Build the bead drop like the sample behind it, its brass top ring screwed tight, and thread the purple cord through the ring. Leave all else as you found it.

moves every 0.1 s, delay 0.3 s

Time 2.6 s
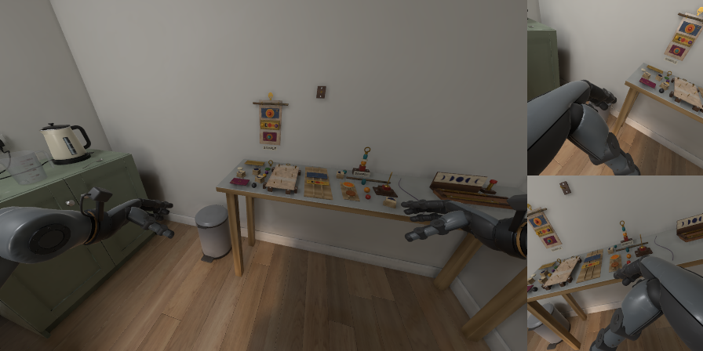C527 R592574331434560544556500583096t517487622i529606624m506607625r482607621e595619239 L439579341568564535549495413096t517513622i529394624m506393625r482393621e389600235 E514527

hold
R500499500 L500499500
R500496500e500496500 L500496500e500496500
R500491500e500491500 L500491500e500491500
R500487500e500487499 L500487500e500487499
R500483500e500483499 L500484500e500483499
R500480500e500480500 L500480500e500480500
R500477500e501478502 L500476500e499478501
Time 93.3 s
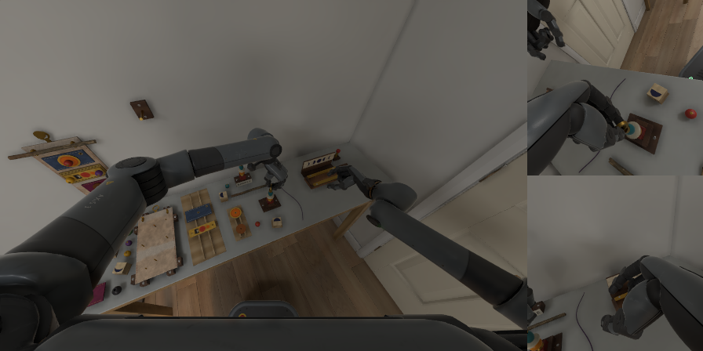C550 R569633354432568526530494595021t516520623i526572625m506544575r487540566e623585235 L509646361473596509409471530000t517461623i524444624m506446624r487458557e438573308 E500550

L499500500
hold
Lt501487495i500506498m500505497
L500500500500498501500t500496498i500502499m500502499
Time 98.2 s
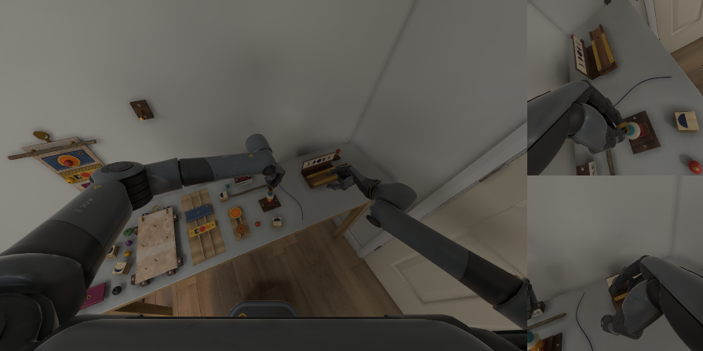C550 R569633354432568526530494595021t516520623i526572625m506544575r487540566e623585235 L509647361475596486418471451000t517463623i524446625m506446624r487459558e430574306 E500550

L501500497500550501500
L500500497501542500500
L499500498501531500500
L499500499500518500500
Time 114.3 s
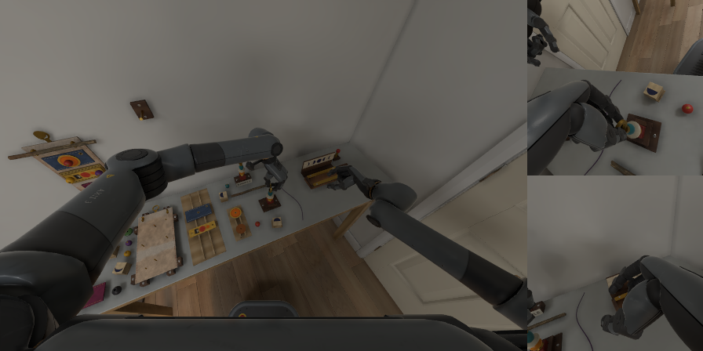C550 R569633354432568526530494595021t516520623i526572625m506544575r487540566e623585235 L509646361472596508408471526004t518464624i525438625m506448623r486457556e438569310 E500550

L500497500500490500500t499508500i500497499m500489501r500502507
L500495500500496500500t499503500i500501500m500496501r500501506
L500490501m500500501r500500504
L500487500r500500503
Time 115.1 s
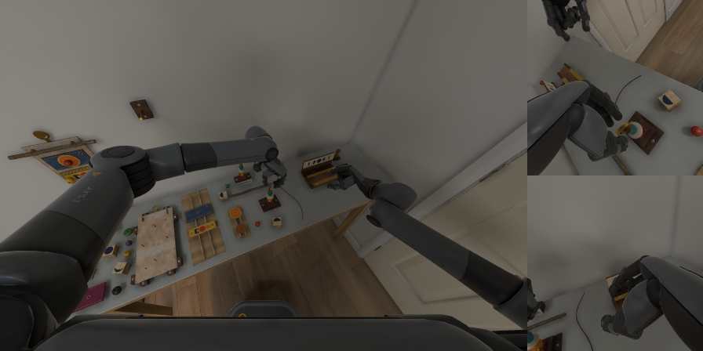C550 R569633354432568526530494595021t516520623i526572625m506544575r487540566e623585235 L509642361471596498405471492025t517474623i525433625m506433624r487460566e433566309 E500550

hold
hold
hold
hold
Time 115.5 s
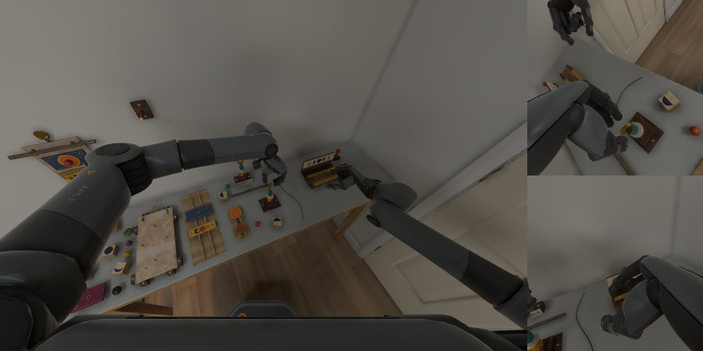C550 R569633354432568526530494595021t516520623i526572625m506544575r487540566e623585235 L508639361471596498405471492025t517474623i525433625m506433625r487460567e432565309 E500550

L501501500
hold
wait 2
Rt500499501i500502501
Rt500492502i501510502
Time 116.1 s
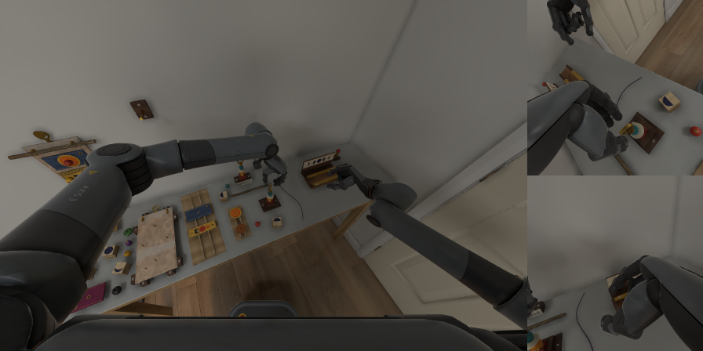C550 R569633354432568526530494595021t516520623i526572625m506544575r487540566e623585235 L509640362471596498405471492025t517474623i525433625m506433625r487460567e432565310 E500550

Rt500481501i502521501
Rt501473499i503525499
Rt501475497i502523497
hold
Rt500493498
hold
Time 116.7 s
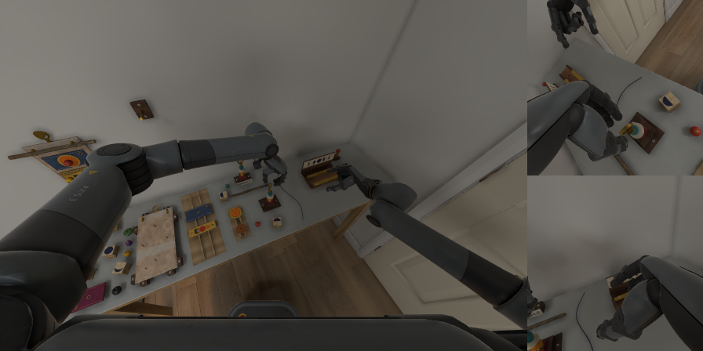C550 R569633354432568526530494595048t516503625i528591626m506544575r487540566e623585235 L509640361471596498405471492025t517474623i525433625m506433625r487460567e432565310 E500550

hold
hold
hold
hold
hold
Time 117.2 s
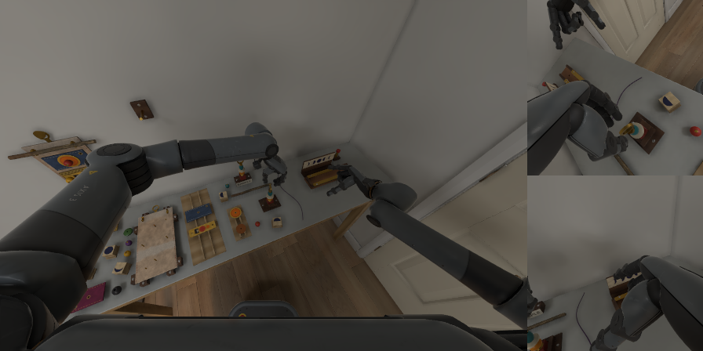C550 R569633354432568526530494595071t517487622i529605624m506544575r487540566e623585235 L509640362471596498405471492025t517474623i525433625m506433625r487460567e432565310 E500550

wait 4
R498503500500495498500t500508501i499494501 L497489499499497499500
R496507499500491496500t500513502i499488501 L493481498499494498500
R494510499499487494500t500516498i499485499 L487484498498489497500
R492513498499484492500t500513493i499488495 L482493497497484496500
R493513499499484491500t500512487i499488488 L481497498496482495500e474496491
R494513498499485492500t500512487i499488486 L482498497496483495500
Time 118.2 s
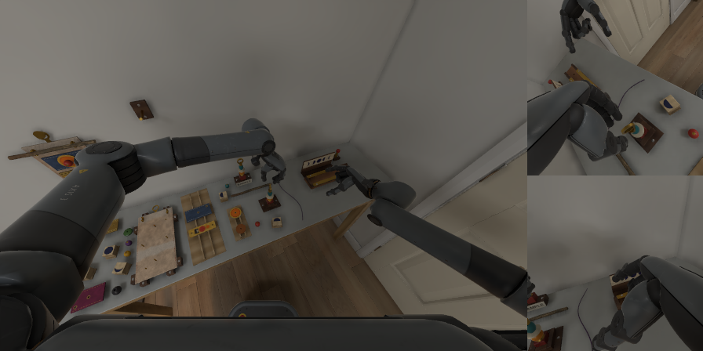C550 R568636353432571520521493597056t517497623i528595625m506544575r487540566e625580238 L507635361473596495405473487025t517474623i525433625m506433625r487460567e429564309 E500550

R496511498500487493500t500511491i499489490 L485498497497486496500
R497510498500489494500t500511495i499490495 L487498497498488497500
R495509498500489495500t500509498i499491498e491467536 L488498497498489497500e491500496
R496510499500488494500t500511499i499489499 L487498497497488496500e484499491
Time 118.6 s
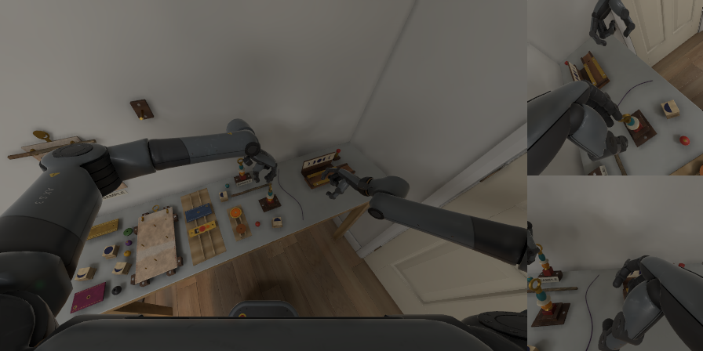C550 R566641352438579504498493600030t517514610i527578612m506544575r487540566e628564253 L500633359483597485409478464025t517474623i525433625m506433625r487460567e419562306 E500550

R493513497500486492500i499495500 L484498497497485496500
R493515496501484491500t500506500i499495500 L481499496497483495500
R492514496502483491500t500494500i500499500 L480497496497482495500
R493515496502483492500t500496500i499496499m500500498r500500498 L480498495497482495500
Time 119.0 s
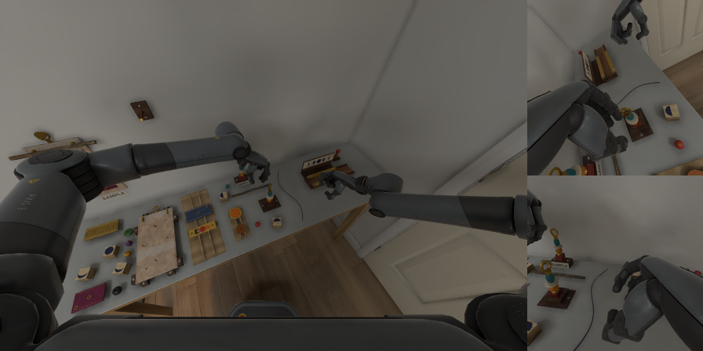C550 R564646352446584495480493598012t517526607i526566609m506544575r487540566e625551268 L494633358491597479416481449025t517474623i525433625m506433625r487460567e412562302 E500550

R493515496502483492500t500499500i500499500m500499500r500500501 L481497496498482495500
R493515497503483492500m500500501r500500501 L481497496499482495500
R492515497504484492500t500504500m500500501r500500501 L481498495499482494500
R492515496505484493500t500501500i500499500 L481498494500482494500
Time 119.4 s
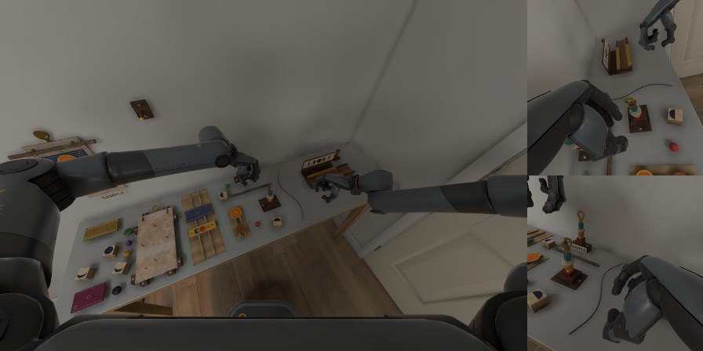C550 R562652350459590485455494589012t517525607i525562608m506544574r487540566e619547279 L486631356504597475432485429025t517474623i525433625m506433625r487460567e402562295 E500550

R493515496505483493500t501503499i500496499m500500498r500500498 L481497494500482494500
R493514496505483493500t500499500i500500501m500500501r500500499 L481497494500482494500
R493514496506483494500t500502499i500499499m500500499 L481498495501482494500
R493515496506483495500t499501501i500502501m500500501r500500501 L481498495501482495500
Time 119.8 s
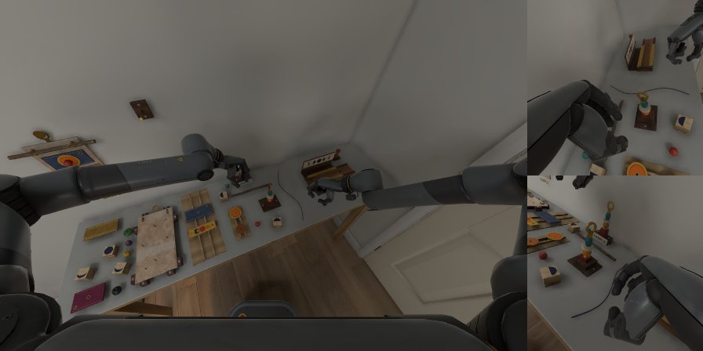C550 R559659348474595483434495575008t517529608i525562609m506544575r487540567e613548287 L479630354519596478452490413025t517474623i525433625m506433625r487460567e393562286 E500550

R493515495507484495500t500501500 L481498495501482495500
R493514496507484495500 L482498494501482494500
R493514495507484495500 L482498494501482494500e489502476
R493514495507484495500 L482498494502482494500e492501479
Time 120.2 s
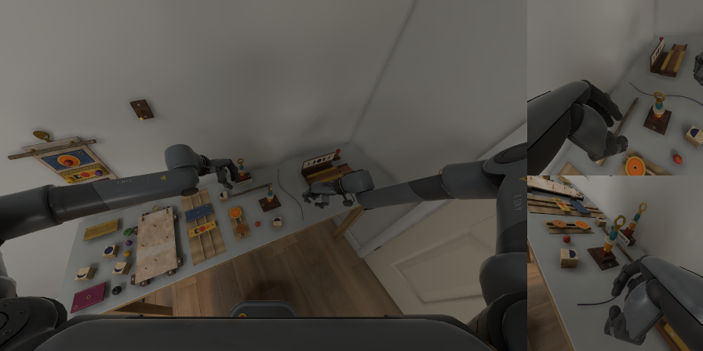C550 R557665347486598486417496555006t517530607i525561609m506544574r487540566e608550292 L471629352532594487477494403025t517474623i525433625m506433625r487460567e386562276 E500550

R493514496507484496500 L482498495502482495500
R495512497506486496500 L482498494502482495500
R496509497504490497500 L481498494503482495500
R498505498503494498500 L482499494503482496500
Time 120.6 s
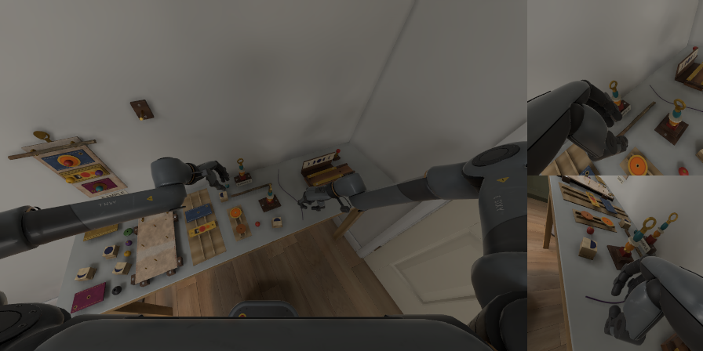C550 R554672345496600494406498533006t517530607i525562609m506544575r487540566e605554295 L463628350541591500503498400025t517474623i525433625m506433625r487460567e381563265 E500550

L482499494504481497500
L482498494504481497500
L482498494504482497500
L483498494505482497500e499506486
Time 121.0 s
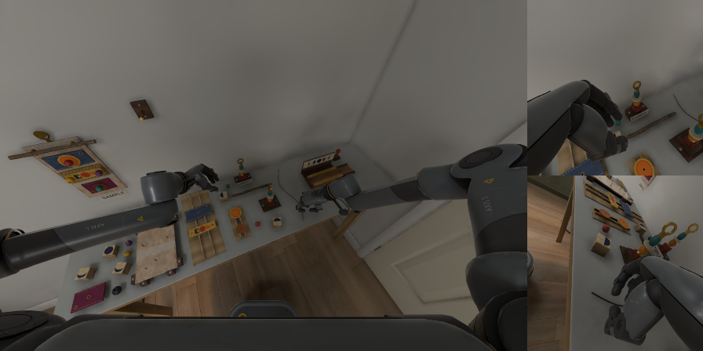C550 R553675345500600500402500520006t517530607i525562609m506544575r487540566e603557296 L455627348545588516530502405025t517474623i525433625m506433625r487460567e378565256 E500550

R500500500 L483499494505482497500e500507488
L483499494505482497500e501509489
L483499494505482497500e502510490
L484498494505482498500
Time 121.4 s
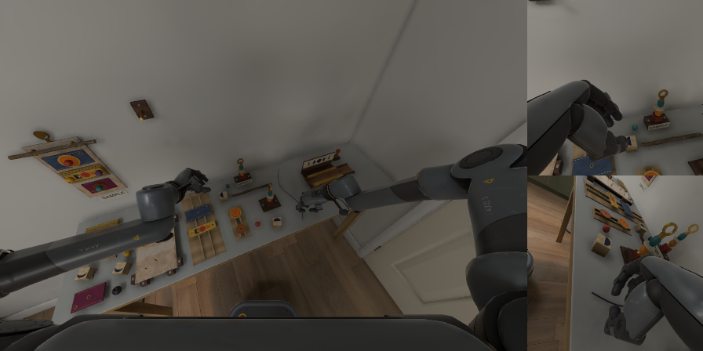C550 R553675345500600500402500520006t517530607i525562609m506544575r487540566e603557296 L448626346542584534554507416025t517474623i525433625m506433625r487460567e378568249 E500550

L484498495504482498500
L486499496504484498500
L490500497503489498500
L494500498501494499500
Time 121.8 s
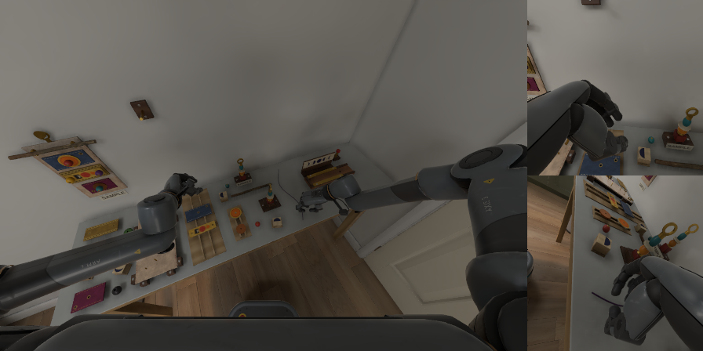C550 R553675345500600500402500520006t517530607i525562609m506544575r487540566e603557296 L440625344533579551575511435025t517474623i525433625m506433625r487460567e378572244 E500550

L497500499500497500500
hold
hold
R495506507
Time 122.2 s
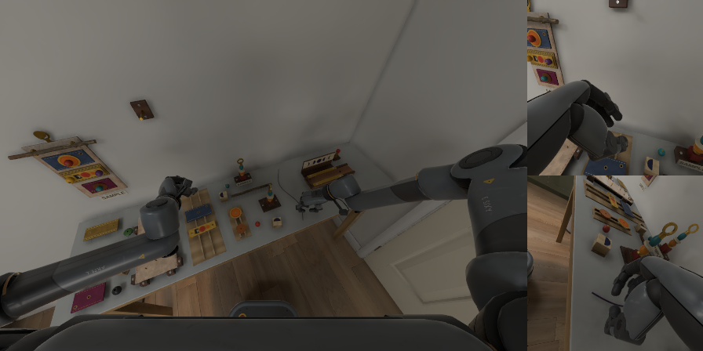C550 R553675344500600500402500520006t517530607i525562609m506544575r487540566e603557296 L436625343527577558584511446025t517474623i525433625m506433625r487460567e379576242 E500550

R490513514
R490518514
R494518509500501500500
R497515503
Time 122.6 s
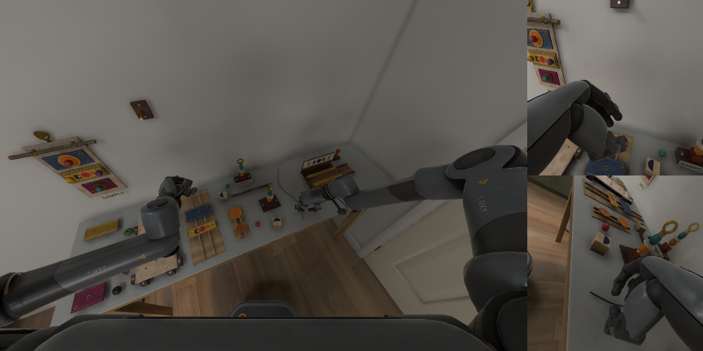C550 R551677347500600500402500520006t517530607i525562609m506544575r487540566e601558297 L436625343527577558584511447025t517474623i525433625m506433625r487460567e379577242 E500550

R500510500 L501499499
R501506500t500500501
Ri500501501
hold
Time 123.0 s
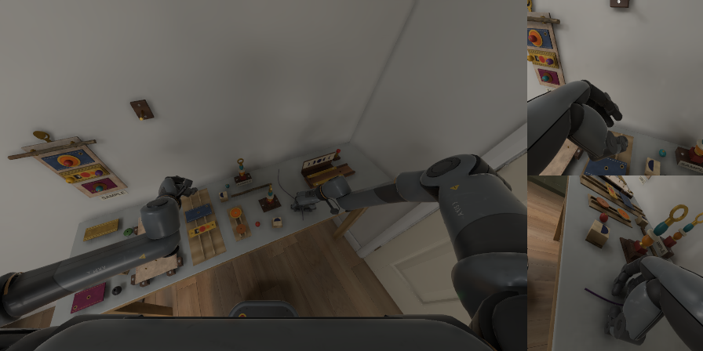C550 R549683350500600500402500521006t518530607i525561608m506544575r487540566e596565299 L436625343527577558584511447025t517474623i525433625m506433625r487460567e379577242 E500550

hold
R501503499t500502501i500499501
R501501499t500504501i500496501
R501501500
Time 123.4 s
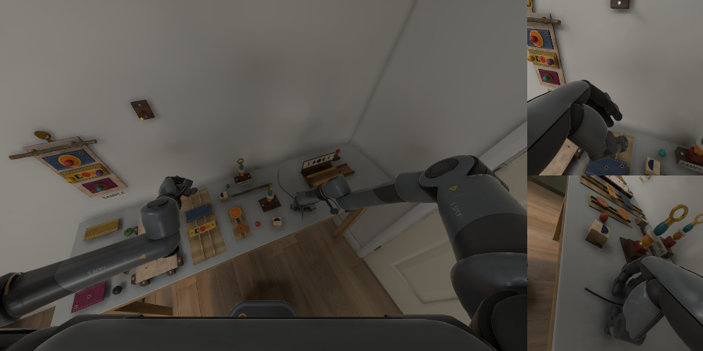C549 R549683350500600500402500521006t518530607i525561608m506544575r487540566e596566300 L436625343527577558584511447025t517474623i525433625m506433625r487460567e380577243 E500550

Rt500503500i500495500
Rt500503500i500495500
R501501499i500495500
Rt500503500i500496500
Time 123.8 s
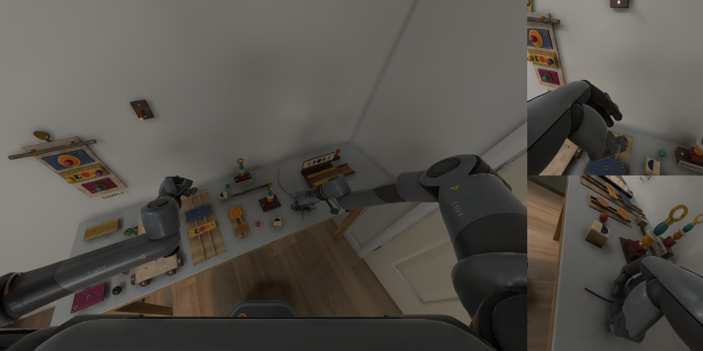C550 R549683350500600500402500521000t518534607i525558609m506544575r487540566e596565299 L436625343527577558584511447025t517474623i525433625m506433625r487460567e379577242 E500550

Rt500503500i500496500
Rt500503501
Rt500503501
Rt500503500i500496499
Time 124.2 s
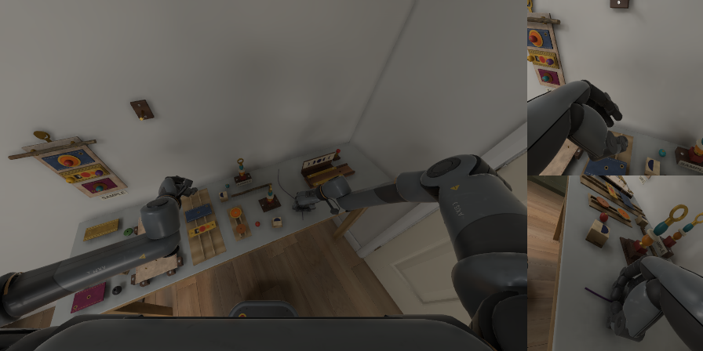C550 R549683350500600500402500521000t518537607i524552608m506544575r487540566e596565299 L436625343527577558584511447025t517474623i525433625m506433625r487460567e379577242 E500550

Rt500504500
hold
Rt500501499i500498499
Rt500504498i500496497m500500497r500500497
Lt500504502i500495502m500503498
Rm500500497r500500497 Lt500515503i502482503m500515486
Rm500500497r500500497 Lt500528501i503472501m500521470
Rm500500497r500500497 Lt501532497i503469497m500519461
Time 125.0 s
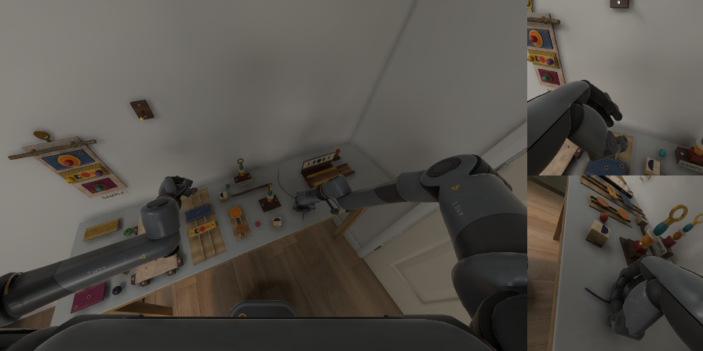C550 R549683350500600500402500521000t518539607i524550609m506544573r487540565e596565299 L436625343527577558584511447025t517474623i525432625m506433625r487460567e379577242 E500550

Rm500500497r500500497 Lt500525496m500509469
Rm500500497r500500497 Lt500514497m500501482
Rm500500497r500501498 Lm500500492
Rm500500497 Lm500500495
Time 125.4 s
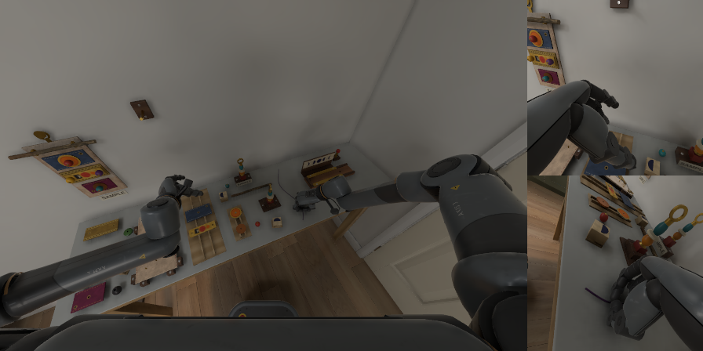C550 R549683350500600500402500521000t518539607i524550609m506544570r487540561e596565299 L436625343527577558584511447059t517504624i528401625m506456589r487460567e379577242 E500550

R500500500r500501499 Lt500497501i499507501
R500493500r500501499 Lt500492502i499512501
R500483500 Lt500489502i498515501
R500470500500501500500 Lt500489501i499512500
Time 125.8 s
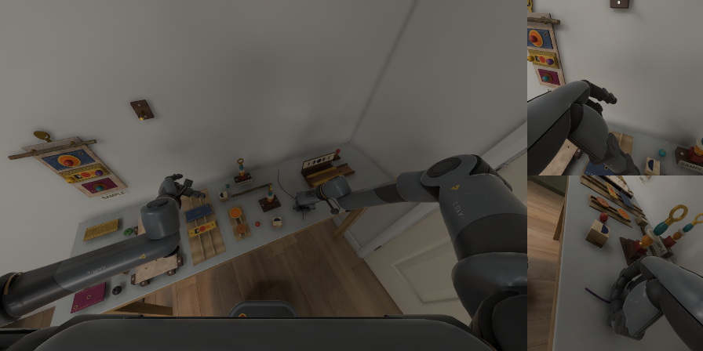C550 R549683350500600500402500521000t518539607i524550609m506544566r487541559e596565299 L436625343527577558584511447070t517513622i529395624m506456576r487460567e379577242 E500550

R498460500498503500500 Lt500489500i499512500
R497454502496508499500 Lt500490500i499511500
R495453503494513499500 Lt500490500i499512500
R494454503492516499500 Lt500490500i499512500
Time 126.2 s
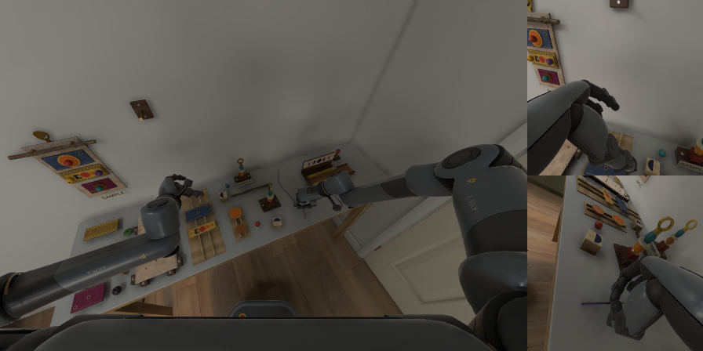C550 R549674350500600500402500522000t518539608i524550609m506544565r487542558e598559299 L436625343527577558584511447049t517501624i527413625m506457575r487460567e379577242 E500550

R494457504492517499500e491455501 Lt500491500i499512500
R494462505492517499500e489462501 Lt500492500
R494468505492517499500e491470499 Lt500492500i499506500
R493477505492517500500e490477500 Lt500491500i500504500
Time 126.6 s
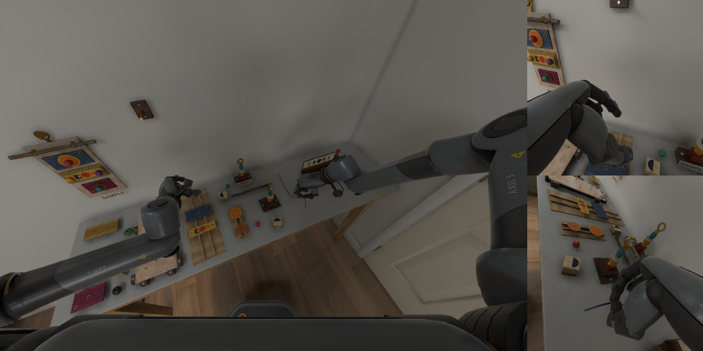C550 R547654351501600491409504541000t518539608i524550609m506544565r487542558e600541299 L436625343527577558584511447030t517488624i526427625m506457575r487460567e379577242 E500550

R492484506492517500500e490485502 Lt500489500
R492492506492517501500e492493503 Lt500492498i499509497r500500499
R493497506492517501500e493499504 Lt500498500i500500499r500500501
R492500506492517502500 Lt500497499i500502499r500500501
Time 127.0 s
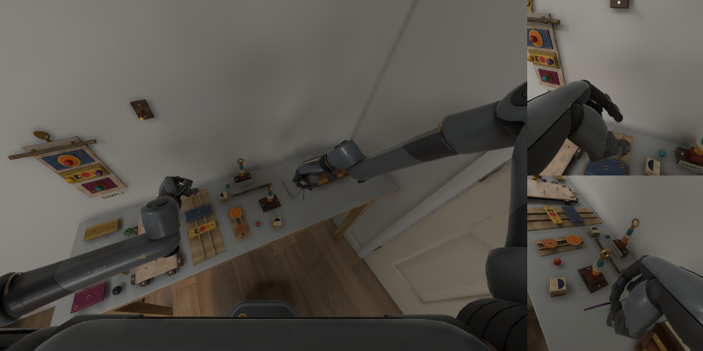C550 R544641353497598479422511562000t518539608i524550609m506544565r487542558e596527299 L436625343527577558584511447016t517478624i525435625m506457575r487460567e379577242 E500550

R492500506493517503500 Lt501488497i499509497m500500498r500500498
R492500506493517503500 Lt502478493i498520493m500500497
R492500506493517503500e496502503 Lt500499500i500498501m500500501r500500499
R492500506493517503500 Lt499509503i501487504r500500502
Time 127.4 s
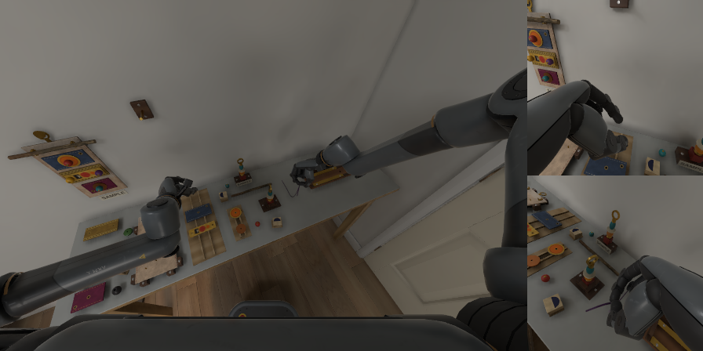C550 R540640355489595470440518578000t518539608i524550609m506544565r487542558e593525300 L436625343527577558584511447008t517472623i525439624m506457575r487460567e379577242 E500550

R493501505493518504500 L502501501500501500500i501487504r500500502
R493501505494518505500 L510504503500505499500
R493501505495517505500 L520507506501509498500
R493500505495517505500 L529510509501514497500e504508509
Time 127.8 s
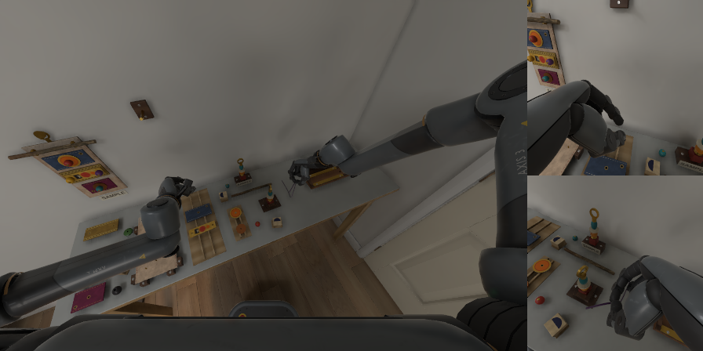C550 R536640358476590464461524589000t518539608i524550609m506544565r487542558e590526302 L436625343527577558584511447003t517468623i525439624m506457575r487460566e379577242 E500550

R492500505494517505500 L535513511500517497500e506510513
R493501505495517506500 L538514512500518497500e507512515
R493501505496517506500 L539514512500518497500
R493500504496518507500 L540514512500519496500
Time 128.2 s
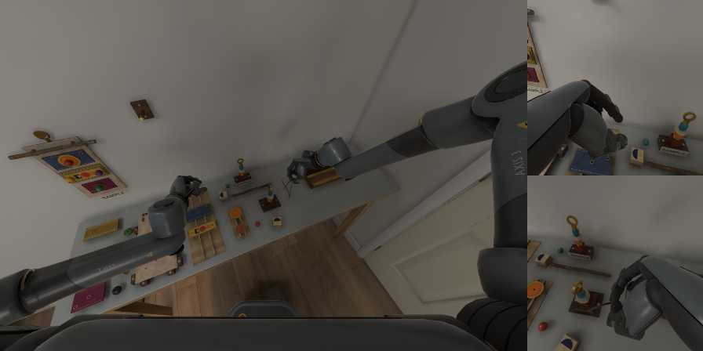C550 R533640360460585466483530594000t518539608i524550609m506544565r487542558e590527302 L446629346538575553575509434008t517471624i525436625m506457575r487460567e381580244 E500550

R492500504496517507500 L539513511499519496500
R493502504497517507500 L539514512499519497500e511509522
R493505504497516506500 L539514512499518497500e513508525
R494514504497514505500 L538514512499518497500e514507526
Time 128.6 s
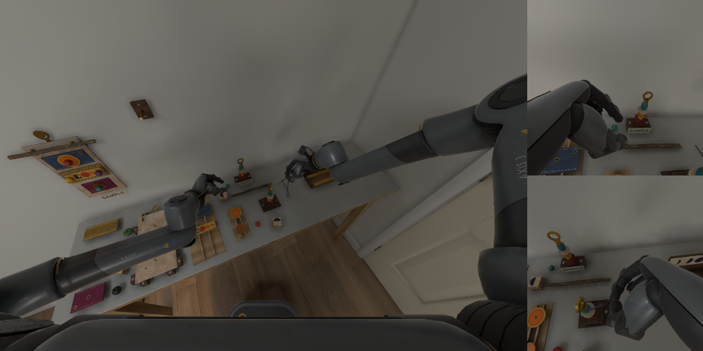C550 R529640362444578473504536593000t518539608i524550609m506544565r487542558e593530301 L463635350554574540555505417008t517471624i525436625m506457575r487460567e385586251 E500550

R495523503498511505500 L537513512499517497500e514505527
R498526502499506503500 L529511510499513498500
R500524501 L520507506499510498500
R500514500 L509503502
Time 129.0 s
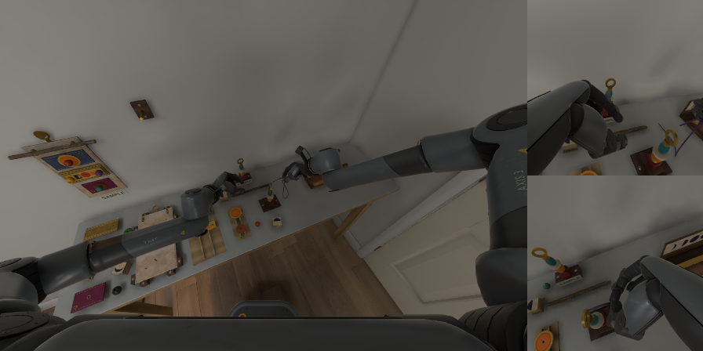C550 R525644364433572483521541589000t518539608i524550609m506544565r487542558e599540299 L480641355566572523531501405008t517471624i525436625m506457575r487460567e390590261 E500550

L502500500
hold
hold
hold
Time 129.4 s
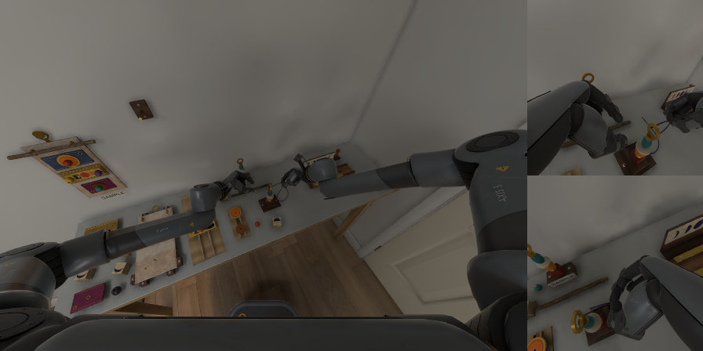C550 R525652365431571485524542588000t518539608i524550609m506544565r487542558e600551298 L487644357570570514520500402008t517471624i525436625m506457575r487460567e394590268 E500550

R500500500
hold
hold
hold
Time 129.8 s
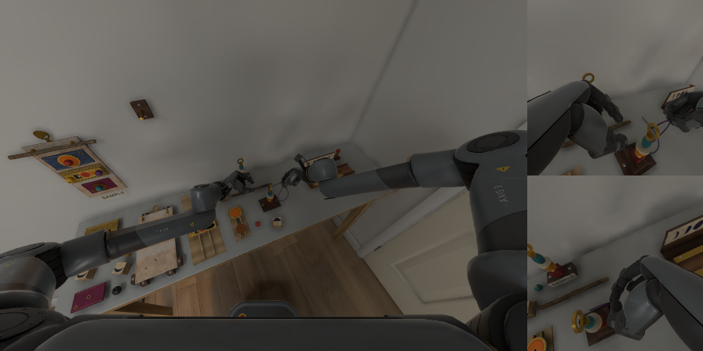C550 R525652365431571485524542588000t518539608i524550609m506544565r487542558e600552299 L488644357570570514520500402008t517471624i525436625m506457575r487460567e394591268 E500550

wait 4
R496499494 L503502501
R492498488 L507504501
R490499489 L510505501
R488499494 L510505501
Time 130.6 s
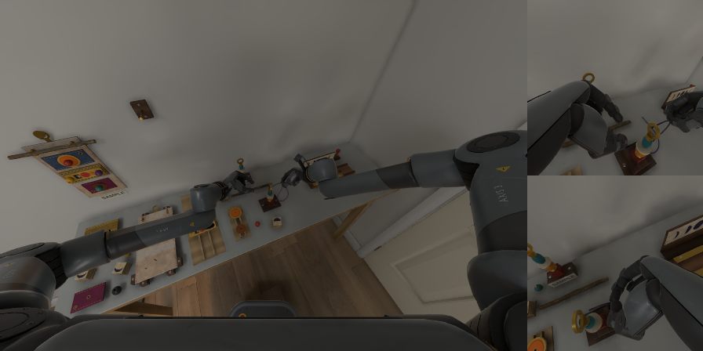C550 R525652365431571485524542588000t518539608i524550609m506544565r487542558e600552299 L488644357570570514520500402008t517471624i525436625m506457575r487460567e394591268 E500550

R486502496 L509505502
R485504497 L509505502
R486505497 L508504501501500501500
R489505497 L506503501
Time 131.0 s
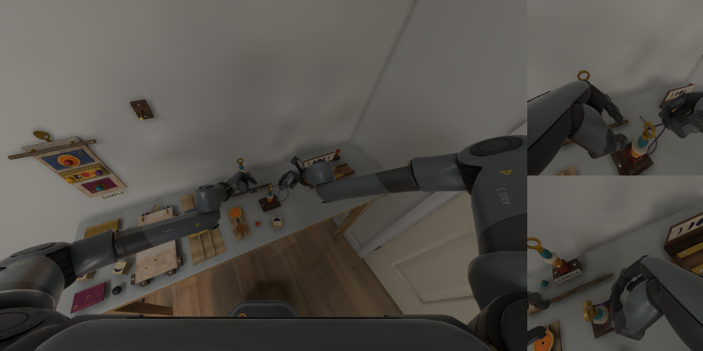C550 R521651361431571485524542588000t518539608i524550609m506544565r487542558e601553298 L491646358570570514520500402008t517471624i525436625m506457575r487460567e397593269 E500550

R493503498 L503502500
hold
R500500500
L500500500
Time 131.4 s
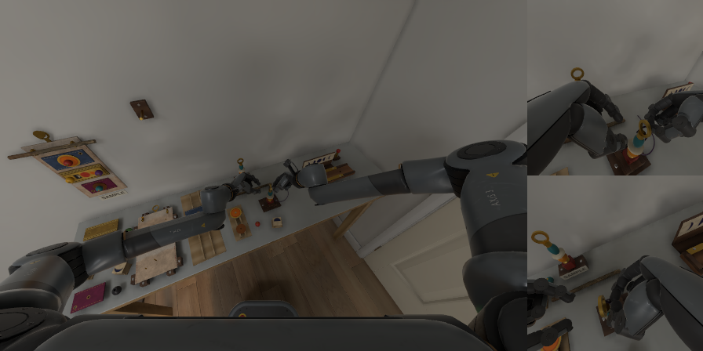C550 R515654360431571485523542588000t518539608i524550609m506544565r487542558e599557299 L494648358569571514520501402008t517471624i525436625m506457575r487460567e400596270 E500550

hold
R501500500
R507499501
R513497503
R516495503
R517494503
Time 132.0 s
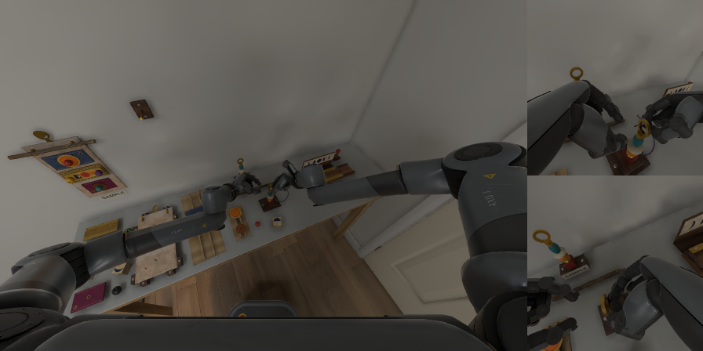C550 R515654360431571485524542588000t518539608i524550609m506544565r487542558e599557299 L495648358569571514520501402008t517471624i525436625m506457575r487460567e400596270 E500550

R518493502
R519491501
R517491501
R514492501
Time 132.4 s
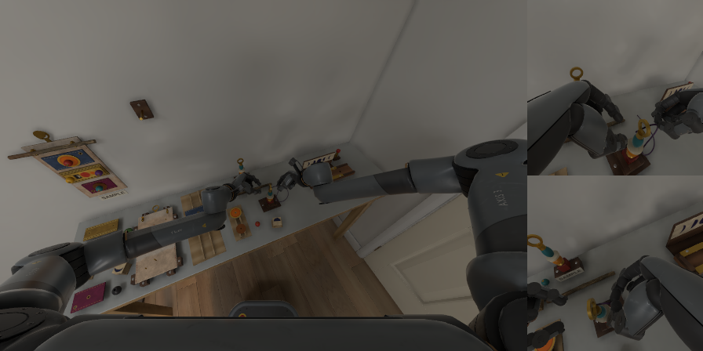C550 R521652361431571485524542588000t518539608i524550609m506544565r487542558e602554297 L495648358569571514520501402008t517471624i525436625m506457575r487460567e400596270 E500550

R508495501
hold
hold
hold
